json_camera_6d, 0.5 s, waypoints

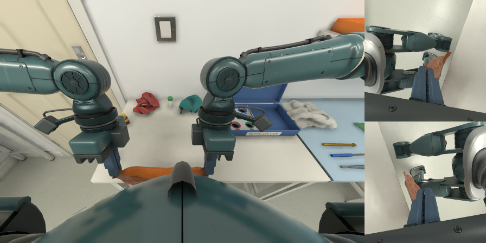R 65 113 299, 0 90 43, 1 43 -90, 2. L -163 117 299, 0 90 44, 0 -44 90, 2. Base. Head 0 48. Camera 488, 0 -67 -74
{"right": {"position": [0.065, 0.113, 0.299], "rotation": [1.000, -0.001, 0.012, 0.011, 0.428, -0.904], "gripper": 0.002}, "left": {"position": [-0.163, 0.117, 0.299], "rotation": [-1.000, -0.003, 0.001, 0.002, -0.435, 0.900], "gripper": 0.002}, "base": [0.000, 0.000, 0.000], "head": [0.000, 0.838]}

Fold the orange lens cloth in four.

{"right": {"position": [0.064, 0.103, 0.346], "rotation": [1.000, 0.003, 0.018, 0.014, 0.511, -0.859], "gripper": 0.000}, "left": {"position": [-0.163, 0.107, 0.346], "rotation": [-1.000, -0.004, 0.001, 0.003, -0.525, 0.851], "gripper": 0.000}, "base": [0.000, 0.000, 0.000], "head": [-0.002, 0.836]}
